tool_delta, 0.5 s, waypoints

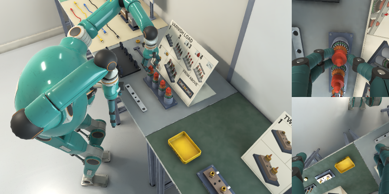R -145 782 614, 0 100 0, 1 0 100, 126, tips 0 -75 146, 12 74 147, -12 74 147. L -9 1033 1092, -1 100 -1, 88 1 48, 22, tips 0 20 146, 12 -19 147, -12 -19 147. Base. Camera 1144, -3 76 65, 100 4 0

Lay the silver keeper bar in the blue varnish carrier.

R500500500500500500500 L500500501499500500603t500554500i500446500m500446500 B500500500
